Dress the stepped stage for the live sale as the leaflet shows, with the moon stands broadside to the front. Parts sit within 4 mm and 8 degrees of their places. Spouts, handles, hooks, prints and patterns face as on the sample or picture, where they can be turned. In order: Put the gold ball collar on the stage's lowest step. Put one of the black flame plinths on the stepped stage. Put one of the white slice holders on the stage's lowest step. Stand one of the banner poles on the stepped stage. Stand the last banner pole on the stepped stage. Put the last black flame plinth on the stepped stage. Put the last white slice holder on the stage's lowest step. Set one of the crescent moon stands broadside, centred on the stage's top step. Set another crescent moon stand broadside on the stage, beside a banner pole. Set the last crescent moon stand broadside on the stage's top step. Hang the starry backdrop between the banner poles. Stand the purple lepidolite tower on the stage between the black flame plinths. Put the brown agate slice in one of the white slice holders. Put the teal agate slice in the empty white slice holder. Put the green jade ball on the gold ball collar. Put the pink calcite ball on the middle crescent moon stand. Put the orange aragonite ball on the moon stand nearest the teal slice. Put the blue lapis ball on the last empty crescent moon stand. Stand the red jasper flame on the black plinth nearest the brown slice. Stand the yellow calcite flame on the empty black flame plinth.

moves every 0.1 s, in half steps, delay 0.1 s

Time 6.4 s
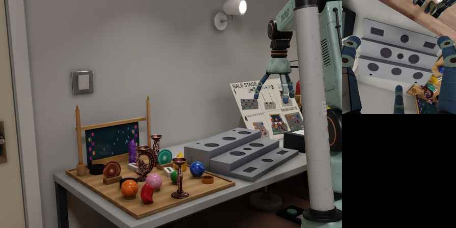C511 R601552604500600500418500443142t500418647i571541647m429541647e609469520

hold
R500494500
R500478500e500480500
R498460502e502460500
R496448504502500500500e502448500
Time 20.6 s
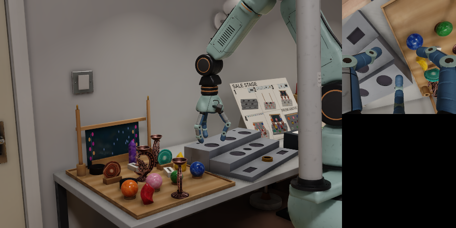C511 R530581568501600500403501525072t500456647i538522646m462522646e582460530

R405482462500478502500
R405484464498478502500
R403486465498480502500
R403490465500480502500
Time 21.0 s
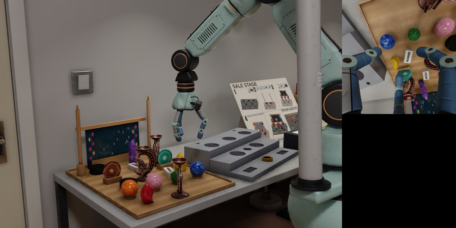C511 R506576559501600500400501508072t500456647i538522646m462522646e570465528

R403496465500478502500
R403502465500480502500
R401510465498486500500
R405520466498492500500
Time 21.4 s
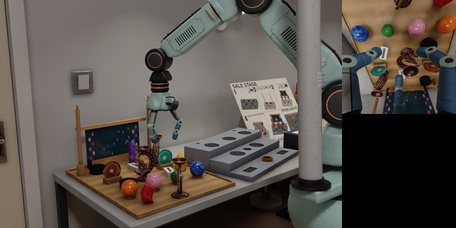C511 R485577551501600500400501494072t500456647i538522646m462522646e557473526

R410534468500496502500
R420552471
R434570474
R453582481
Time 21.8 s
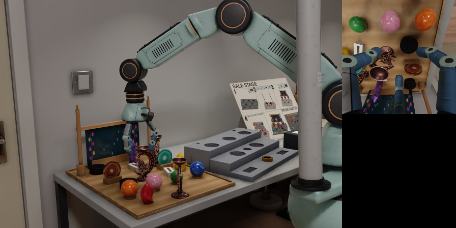C511 R467587545501600500400501492072t500456647i538522646m462522646e543487525

R471586488
R486572495
R494550498
R500528500
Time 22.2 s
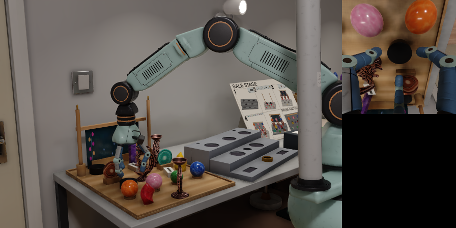C511 R463602543501600500400501492072t500456647i538522646m462522646e537496525

R502512500
R500502500
hold
hold
R500506500
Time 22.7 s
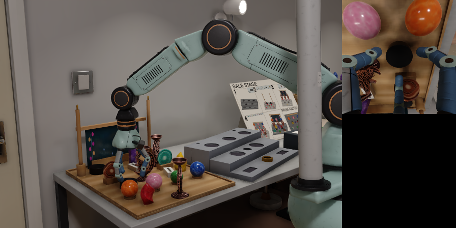C511 R463604543500600500400500492072t500456647i538522646m462522646e536498525

R500514500
R500524500
R498530502
R498526502
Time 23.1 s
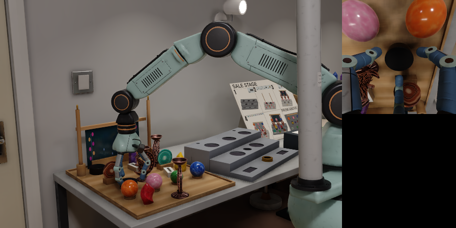C511 R463609543500600500400500492072t500456647i538522646m462522646e534501525

R500518500
hold
hold
hold
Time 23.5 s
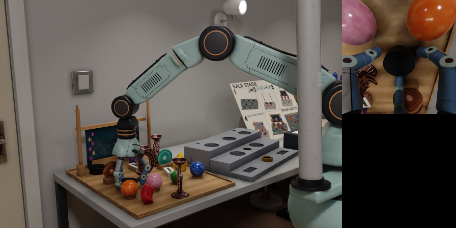C511 R463611543500600500400500492072t500456647i538522646m462522646e534502526

Rt500505500i496498500m504497500
hold
Rt500505500i496498500
Rt500505500i496497500m504497500
Rt500505500i496497500m504498500
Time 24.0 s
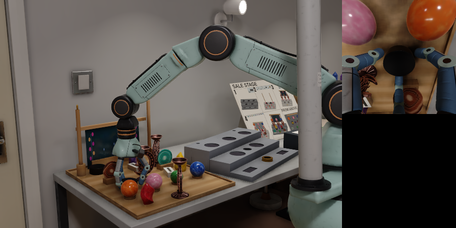C511 R463611543500600500400500492063t500461647i535520646m466520647e534502526

Rt500506500i496497500m504498500
Rt500506500i496498500m504498500
Rt500504499i495497499m505497499
Rt500512496i484491495m516490495
Rt500520492i475485489m525485489
Rt500522491i472484487m528483487
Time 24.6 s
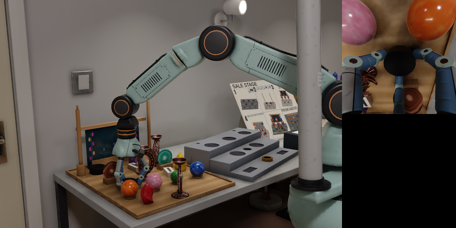C511 R463611543500600500400500492054t500467647i531518646m469518646e534502526

Rm527484487
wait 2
R500486500500498500500
R502470500500496500500
R512446495500488500500
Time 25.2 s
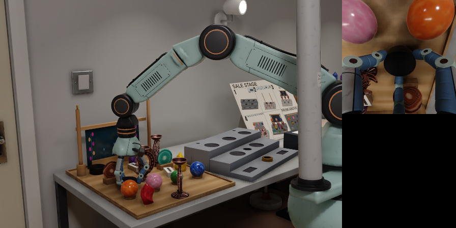C511 R463608543500600500400500490053t500467646i530518646m470518646e535500525

R525426490500480500500
R545418489500474500500
R564422494500472500500
R581434506500472500500
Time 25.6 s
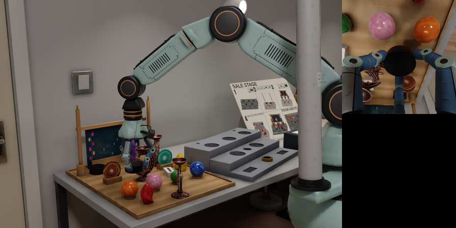C511 R470594541499600500403499475053t500467646i530518646m470518646e541489524

R591446518500470500500
R594460530500470498500
R595470538500472498500
R593478546500472498500
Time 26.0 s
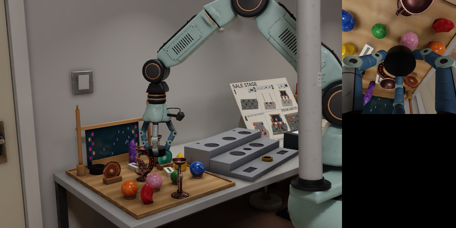C511 R490583546499600500411499455053t500467646i530518646m470518646e557473524

R594482550500472498500
R592488554500470498500
R590492560500470498500
R588496562502472498500
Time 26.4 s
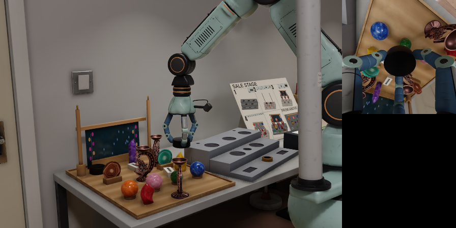C511 R510580557499600500423499436053t500467646i530518646m470518646e570464527

R586500562502472498500
R583502564500472498500
R581504567500472498500
R581506569502470500500
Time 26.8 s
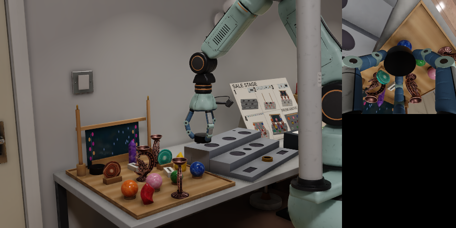C511 R529580571499600499438499421053t500467646i530518646m470518646e580461530

R581510571502470500500
R581512571502470498500m528485487
R577514571502472498500
R573516571502472500500
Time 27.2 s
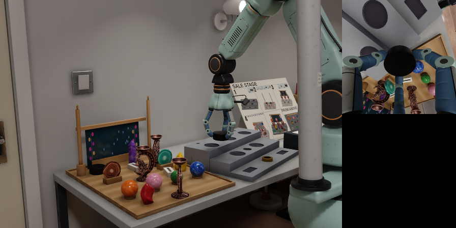C511 R547582586499600500458500409053t500467646i530518646m470518646e586460536

R573516575500470500500
R573518575500470498500
R573522575502472498500
R571524573502480500500
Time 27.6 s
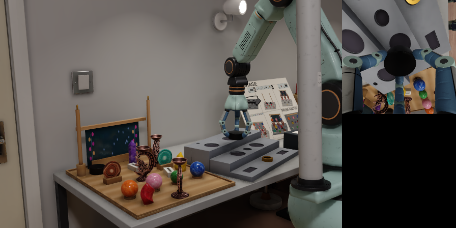C511 R565587604500600499481499402053t500467646i531518646m470518646e592464548

R569526573502490500500
R567528576502496498500
R565530574
R557530564
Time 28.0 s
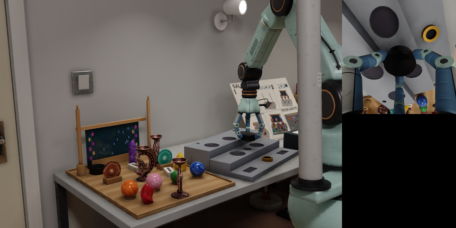C511 R578592619500600499486499401053t500467646i531518646m470518646e595469556

R544526551
R530520534
R517516521
R509508511
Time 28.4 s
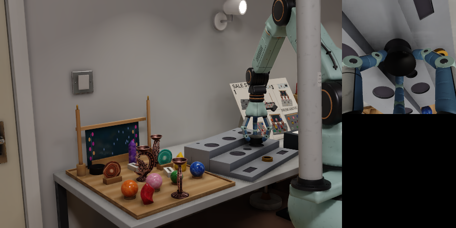C511 R587598629500600500486500401053t500468646i531518646m470518646e599477566

hold
hold
R498500498
hold
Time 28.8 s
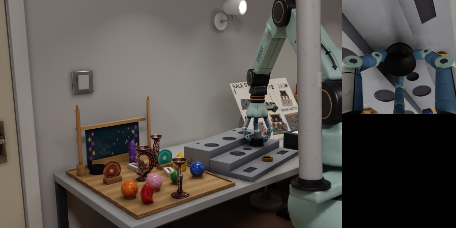C511 R588598629500600500486500401053t500468646i531518646m470518646e599477567

hold
R500500500
R500502502498500500500
R500506502496500498500
R500510502
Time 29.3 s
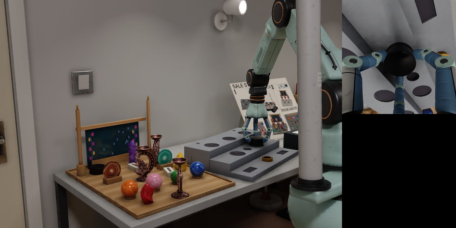C511 R588599630500600499486499401053t500468646i531518646m470518646e599477567

R500510502500500500500
R500510500
R500510500
R500510500
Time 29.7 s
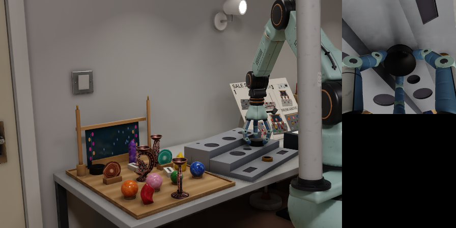C511 R588602630501600498486498401053t500468646i531518646m470518646e599479569

R500508500
R500500500t500519493
hold
R500500500
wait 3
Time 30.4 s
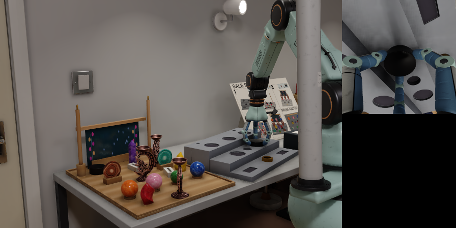C511 R588602630501600498486499401053t500467646i531518646m470518646e599480569

Ri473485488m526485489
Rt500509498i486493496m513492496
Rt500499500i500500501m500500501
Rt500498500i502501500m498501500
Rt500496500i504502500m497502500
Rt500489500i508505499m492505499
Rt500489500i509505500m491505500
Rt500492500i505503500m494503500
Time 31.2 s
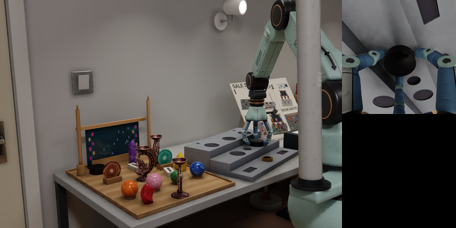C511 R588602630501600498486498401067t500459646i536521647m464522646e599480569

Rm498500500
R500492500i499499500
R500480500
R496472496
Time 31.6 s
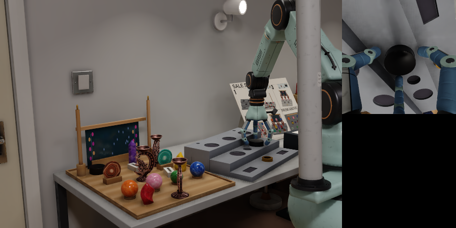C511 R588600630501600498486498401076t500454646i540523647m460523646e599478568

R487472491t500501500
R467470480t500510500i496497500m504498500
R444466466
R427464455500504500500t500505500i496498500m504498500
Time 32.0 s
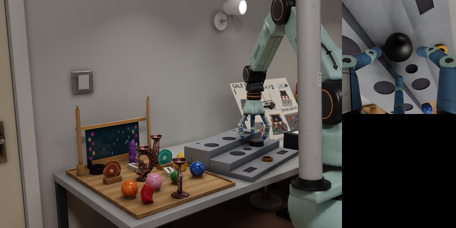C511 R583594627501600499486499401070t500459646i538522647m462522646e598475564

R416464452500512500500t500503500i495498500m504498500
R412468450500516500500i495498500m504497500
R410470448498518502500i496498500m504497500
R410474448498518502500t500502500
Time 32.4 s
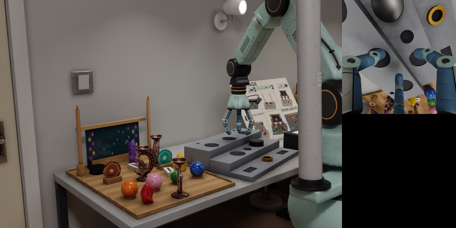C511 R564587616501600499477499403059t500464646i533519647m466519647e591470555

R408476450500518500500t500507499i492495498m508496498
R406478452500518500500t500499500i499499500m501500500
R406480452500518502500t500498500
R405484454498518502500
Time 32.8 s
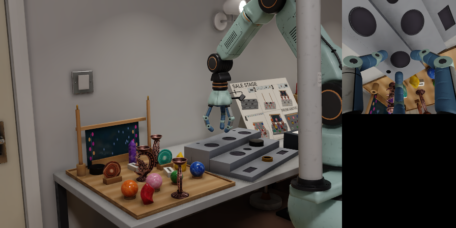C511 R544581605501600499464500407051t500467646i528516646m471517646e584468548

R405486456498516502500
R403488459500516500500
R401490459500518500500
R401494463500518502500
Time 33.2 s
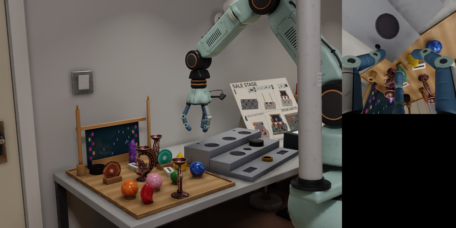C511 R523578595501600499452500412055t500464646i530518647m469518646e575469544

R399494467500518502500
R398498469500518502500
R396502473500518502500
R396506479500516500500
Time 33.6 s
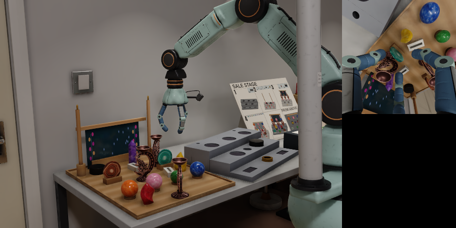C511 R500577588500600500440500420055t500464646i530518647m469518646e564475542

R395512483500516500500
R395524489500518502500
R400534497500518502500
R414550506500518502500
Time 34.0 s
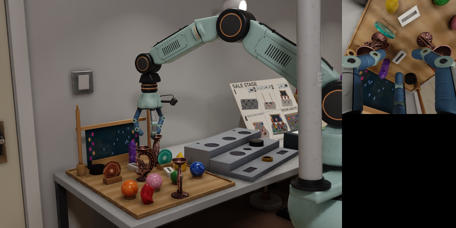C511 R475582585501600500429500430055t500464646i530518647m469518646e546494543

R429570511500518502500
R449582512500512502500
R470586508500506502500
R486572505
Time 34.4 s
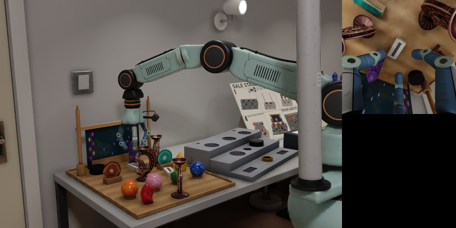C511 R463599587501600499422500437055t500464646i530518647m469518646e537516546

R494548504
R498524502
R500510500
hold
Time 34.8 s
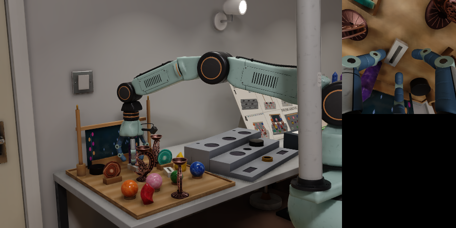C511 R462606587500600500422500437055t500464646i530518647m469518646e536520547

hold
hold
R500504502
R502510502
R502520502
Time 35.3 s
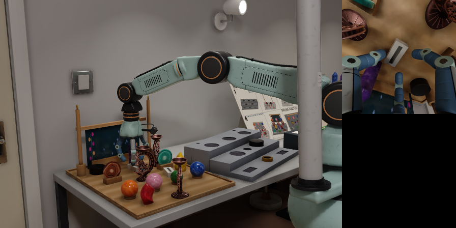C511 R462606588500600500422500437055t500464646i530518647m469518646e536521547

R502526502
R500524502
R500516500
R500508500
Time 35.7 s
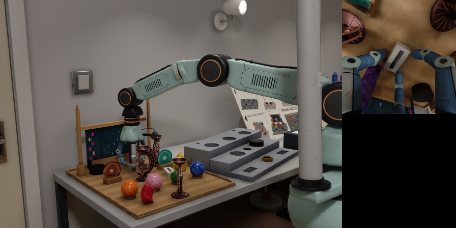C511 R463611588500600500422500437055t500464646i530518647m469518646e535523547

hold
hold
Rt500504500i496497500m504498500
hold
Rt500504500i496497500m504498500
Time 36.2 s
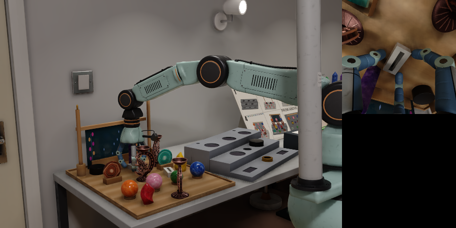C511 R463612588500600500422500437054t500465646i530517647m469518646e535523547

Rt500504500i495498500m504497500
Rt500504500i495498500m504497500
Rt500504500i495498500m504498500
Rt500504500i495497500m504498500
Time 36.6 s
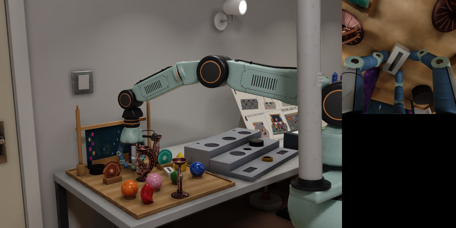C511 R463612588500600500422500437042t500471646i524514647m475515647e535523547

Rt500499500i498499500m504498500
Ri500499500m504497500
Ri500500499m505497500
Rm505497500
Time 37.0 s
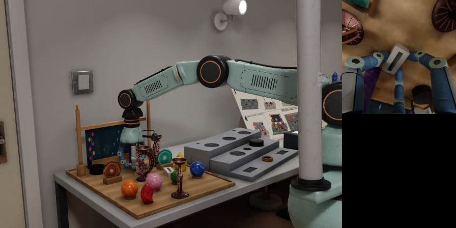C511 R463612588500600500422500437039t500470647i523513647m478513647e535523547

Rm505497500
Rm506496499
Rm506496499
Rm506496499
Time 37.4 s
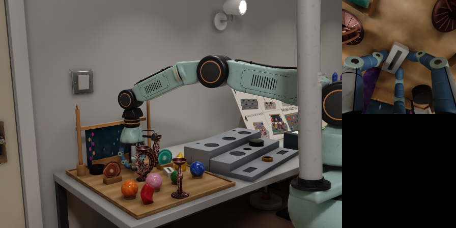C511 R463612588500600500422500437037t500468647i522513646m482512648e535523547

Rt500501500m506495499
Rt500501500m506495499
Rm506495499
Rm507494498
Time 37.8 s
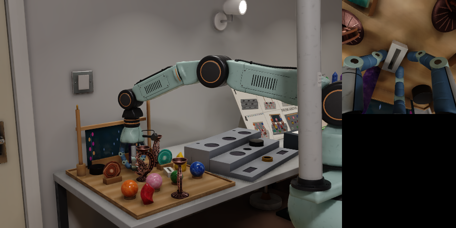C511 R463612588500600500422500437036t500467647i522513646m485511648e535523547

Rm507494498
Rm507494498
Rm507494498
Rt500503499m507493498
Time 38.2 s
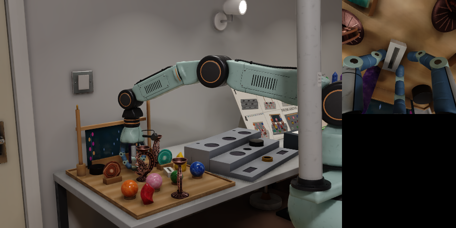C511 R463612588500600500422500437035t500466647i522513646m487510649e535523547

Rt500503499m508493498
Rt500503499
Rt500505499i498499500m505494497
Rt500509498i494496498m509492494
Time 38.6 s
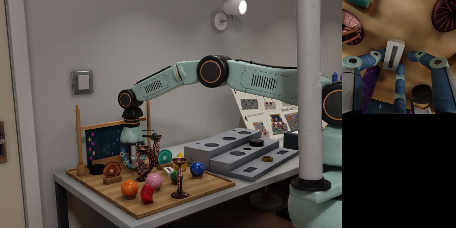C511 R463612588500600500422500437034t500464648i522513646m491509649e535523547

Rt500512496i490494496m512490491
Rt500513496i490494496m513489491
hold
Ri497498499
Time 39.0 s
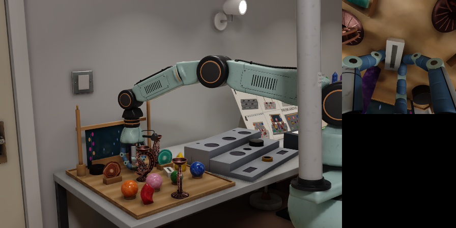C511 R463612588500600500422500437024t500466647i513508643m496511646e535523547

hold
hold
Rt500510497i502501500m506493495
Rt500504499i510506503m492501500
Rt500497500i519511504m478508501
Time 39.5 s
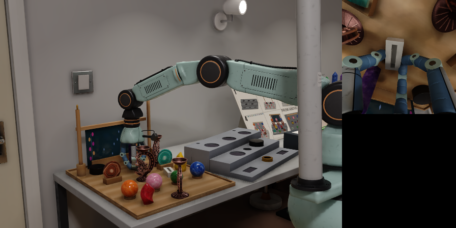C511 R463612588500600500422500437024t500466647i512507643m498512645e535523547

Rt500494500i520512504m473510501
Rt500493500m473511500
Rt500496500m483504500
Rt500499500m492500500
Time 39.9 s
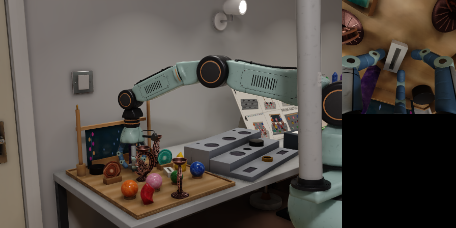C511 R463612588500600500422500437055t500462647i531518647m474520647e535523547

hold
R500494500
R500482500
R500472500
